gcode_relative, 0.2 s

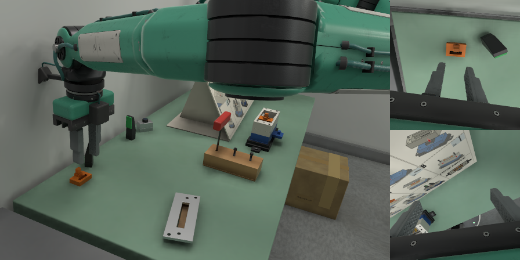R 659 -125 1029, 0 0 -100, 0 -100 0, 110. L 564 595 870, -1 -1 -100, 24 -97 1, 32. Camera 27 927 1217, 58 -71 -41, -74 -67 12

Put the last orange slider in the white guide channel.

T1 G91 G1 X0.0 Y0.3 Z0.1
T2 G91 G1 X13.2 Y6.1 Z-8.4 A-0.1 B0.0 C4.2 S31.7
